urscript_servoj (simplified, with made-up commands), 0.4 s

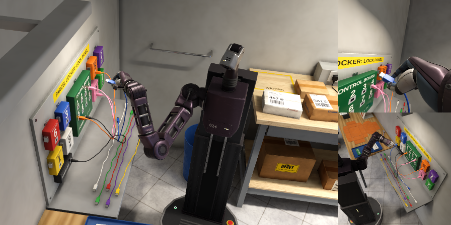R joints 62 10 39 127 -106 -72 39, 173 -507 1301, -25 -72 -64, -83 -18 53, 5, tips 15 27 104, 13 50 105, 5 38 54, -8 36 48, -18 35 44. Torso joints 743. Base. Camera 1429 54 2152, -79 -18 -59, -28 96 8
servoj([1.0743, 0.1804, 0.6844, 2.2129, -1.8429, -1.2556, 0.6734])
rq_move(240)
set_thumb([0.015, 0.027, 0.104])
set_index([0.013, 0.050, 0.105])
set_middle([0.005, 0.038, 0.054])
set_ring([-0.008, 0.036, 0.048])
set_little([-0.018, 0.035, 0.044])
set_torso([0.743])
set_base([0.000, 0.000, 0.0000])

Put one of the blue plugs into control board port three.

servoj([1.2014, 0.2169, 1.0079, 2.2089, -1.6811, -1.2061, 0.7224])
rq_move(255)
set_thumb([0.014, 0.034, 0.102])
set_index([0.014, 0.042, 0.102])
set_little([-0.018, 0.035, 0.045])
